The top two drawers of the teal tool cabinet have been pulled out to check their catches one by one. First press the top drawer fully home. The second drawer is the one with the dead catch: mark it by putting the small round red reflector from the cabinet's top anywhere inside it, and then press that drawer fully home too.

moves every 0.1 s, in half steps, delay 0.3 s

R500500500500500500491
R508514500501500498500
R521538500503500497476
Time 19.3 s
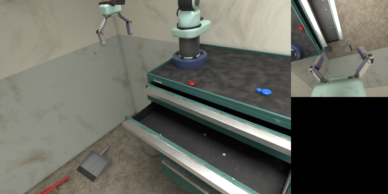C534 R472538391500600500429500429092e515471441

R537568499506500494500
R551592501510500491480
R559606501511500488500
R565614501513500488478
R565616501513500488500
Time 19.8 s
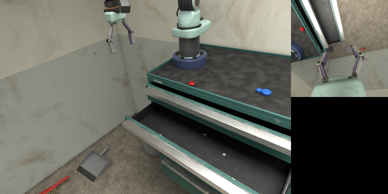C534 R476545391502600502429503429066e516472440

R565616501513500488479
R565616501512500486500
R565616501512500486469
R565616501513500488500
R565614499511500488500
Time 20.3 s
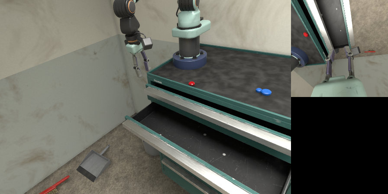C534 R489569392511599511430516430025e514478432

R563612500511500488500
R563610500509500489500e484574455
R561606500508500491500
R557602501506500494500
R548588500505500494500
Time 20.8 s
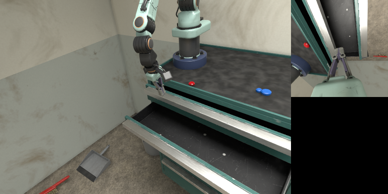C534 R502592392520596520432528432000e512490421

R539572498
R527548500501500498500
hold
hold
hold
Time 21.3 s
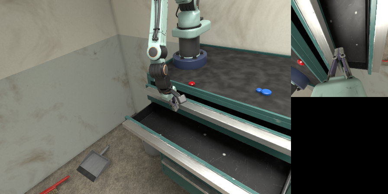C534 R512610392524594524434534433000e510504413

R502500501
R515500514
R530500529
R539500538
R542500542
R542500542
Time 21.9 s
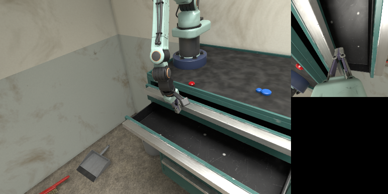C534 R515613393524594524434534433000e511507412

R534500536
R524500524
hold
hold
hold
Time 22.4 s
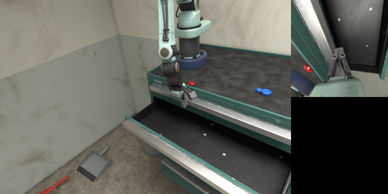C534 R522613401524594524434534433000e513503412

R494478495500496500500
R483456486497490503500
R481436485493478504500
R484432490489466505500
R494434500487458504500e527438527
R499438504487454504500
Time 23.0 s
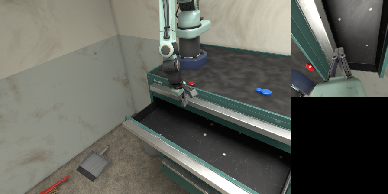C534 R522611400522595523434532432000e514500413

R503444510488454502500
R508450512488454502514
R511458515488454502500
R514466519488452502519
R515474523488452502500
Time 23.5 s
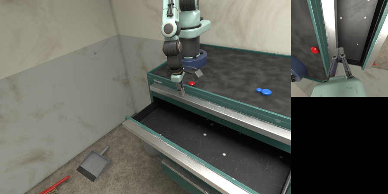C534 R520598400513597519455523414000e520488419

R518480524489452499507
R519488528489454499500
R521492529489454497506
R524500532489454497500
R527504534491452497507
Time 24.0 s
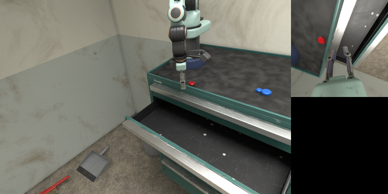C534 R522591403507599515483516403021e526479424

R528510535491452497500
R528512535491454497509
R528514535491454497500
R527512534491456497500
R523510528493464496500
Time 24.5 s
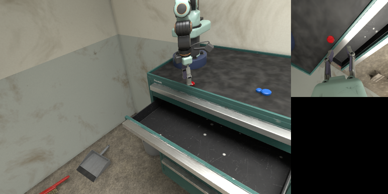C534 R527590410505599509520508402038e530476427

R517508522493472498500
R510506514
hold
R502500501500498500500
hold
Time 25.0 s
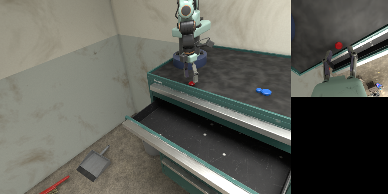C534 R532593417506600504547501412046e531476427

R500500500
hold
R500508500500500500492
R500518500
R500528500
R500532500
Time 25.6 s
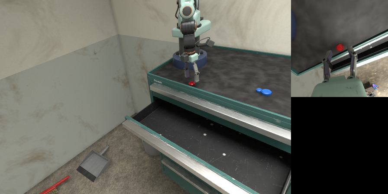C534 R533593418506600504550500414046e531476427

R500526500
hold
hold
hold
R500500500500500500462
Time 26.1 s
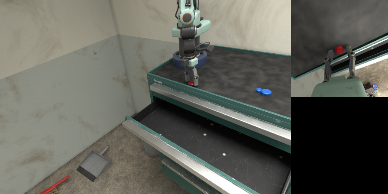C534 R533598418506600504550500414038e531480422

hold
hold
hold
hold
hold
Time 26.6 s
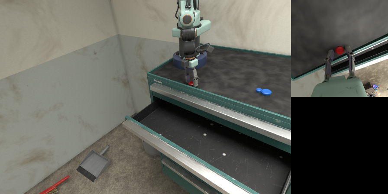C534 R533599418506600503550500414035e530481422

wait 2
R497474497500502500500
R494448494500508500500
R485436484500520500500
R476446476500534500500
R469468468500544500500
R466484464500548500500e479496513
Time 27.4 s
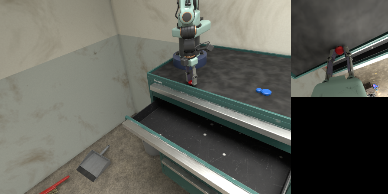C534 R533595417506600503549500413025e531478424

R466494462500548500500
R466498464500548500500
R468500464500548500500
R466500464500548500500
R466500464500548500500
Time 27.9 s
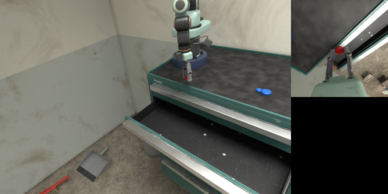C534 R527588411506600502523500403025e529473431

R466502464500548500500
R466506464498548501500
R466510464498548501500
R466514464500548500500
R468520464500548500500
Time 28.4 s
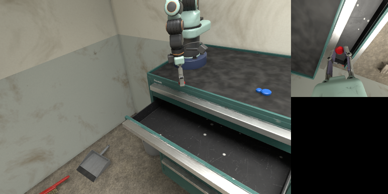C534 R521588404507600500492500400025e525475429

R469532466500546500500
R469546468500546500500
R473574473500542500500
R480600477500538500500
R489622485500528500500
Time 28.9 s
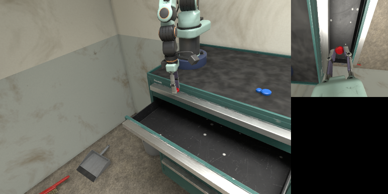C534 R514591397506600497459500409025e521480425

R495634491498518501500
R499638498498512501500e471618452
R500638500498508501500e473624460
R500634500500508500500e478624469
R502628499500508500500e487622477
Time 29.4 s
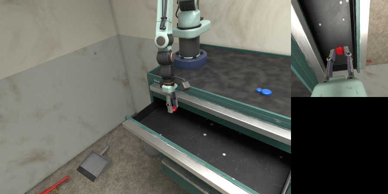C534 R510611391506600496435500424025e515497414

R502610499500508500500
R502588499
R500564500
R500548500
R500530500
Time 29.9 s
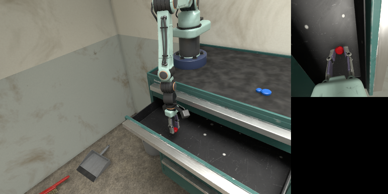C534 R510637391505600495431500428025e511522408

hold
R500504500
hold
hold
R500500500500500500519
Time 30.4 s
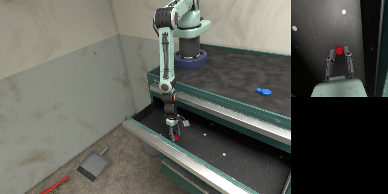C534 R510649391505600495430500429025e511532407

hold
hold
hold
hold
hold
hold
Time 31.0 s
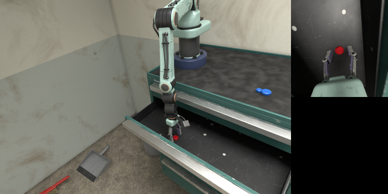C534 R510649391505600495430500429044e511532407

hold
R500472500
R498440501501500502500
R497402497
R491384490501500504489
R472388469502500506500e505402517
R450408446502500506476
R428442422500502506500
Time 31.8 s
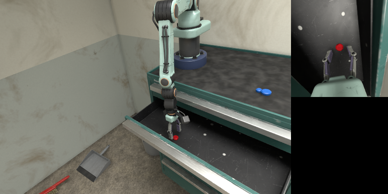C534 R510641391504600495430500429044e512525407

R413470407500502506466
R406490399500500506500
R409504400500500506500
R424530416498500507500
R445556437498500507500
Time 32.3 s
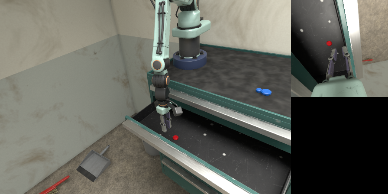C534 R500624380500600495429497429010e512513409

R473570466
R492566488499500504500
R502544501
hold
hold
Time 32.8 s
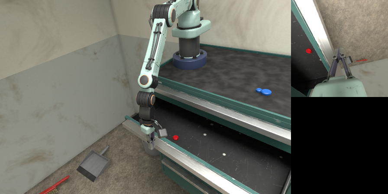C534 R485631364496600495430494429000e509532408

hold
hold
R512500513
R527502527501500498500
R544502543510500491500
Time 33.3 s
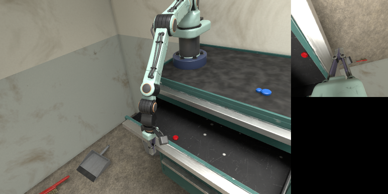C534 R486636364495600495430493429000e510537408

R556502552518500482500
R571504568527500473500
R579502574532500467500
R583502581535500464500
R586500583537500464500
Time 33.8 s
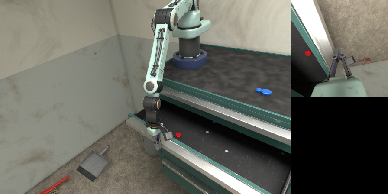C534 R492636371501600501430501429000e511533407

R583500581535500464500
R581500580533500465500
R569500569529500470500
R557500556523500478500
R545500545513500488500e495498504
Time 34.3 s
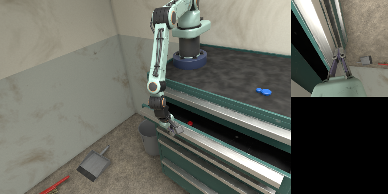C534 R509637387524594524434534433000e510532408

R538500536e496488501
R536500535
R530500531
R521500521
hold
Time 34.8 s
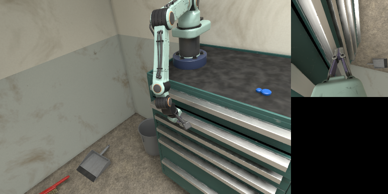C534 R519637397535587535439550439000e508533409

R506500505
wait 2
R485492486500500500500
R464482465497500503535
R436466436492500509500
R419452420488500514540
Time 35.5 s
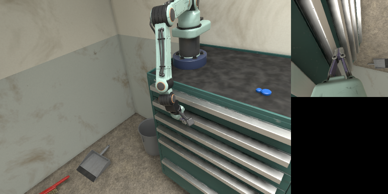C534 R522637400535587535438549438000e509530408

R414436416482500518540
R420428422481500520540
R435434436482500518540
R452450452486500515534
R470470471
